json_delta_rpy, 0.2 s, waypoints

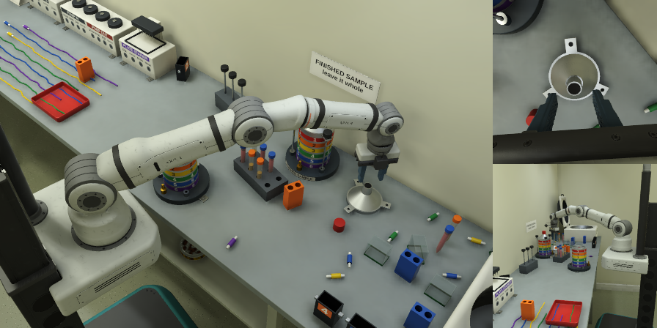R 753 -296 111, 1 1 -100, 86 -52 0, 49. Base. Camera -146 -852 1203, 43 54 -72, 79 -62 0

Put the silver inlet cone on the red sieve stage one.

{"arm": {"position": {"x": 0.6, "y": 0.4, "z": -3.1}}, "base": {"forward": 0.1, "left": 0.0, "turn_left": 0.0}}
